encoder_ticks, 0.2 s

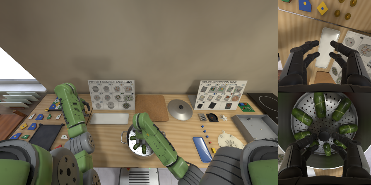R joints -40 -52 83 75 130 134 -4, 300 -12 134, 0 0 -100, -100 9 0, 38, tips 18 -27 147, 18 27 146, -18 26 146, -18 -26 146. L joints 29 -11 72 53 118 150 -79, 453 407 191, 0 0 -100, 98 21 0, 29, tips 19 22 146, 18 -23 146, -18 -22 146, -18 22 146. Torso joints 843. Base. Head 0 49. Camera 110 1 826, 65 0 -76, 0 -100 0
1590,1451,2990,2903,3531,3571,2002,38,18,-27,147,18,27,146,-18,26,146,-18,-26,146,2382,1920,2867,2651,3394,3755,1146,29,19,22,146,18,-23,146,-18,-22,146,-18,22,146,843,0,0,2048,2049,2609

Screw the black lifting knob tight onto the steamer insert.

1580,1432,2990,2922,3531,3570,1700,38,18,-27,147,18,27,147,-18,26,146,-18,-27,146,2382,1919,2869,2650,3393,3757,1145,29,19,22,146,18,-22,146,-18,-22,146,-18,21,146,842,0,0,2048,2047,2609
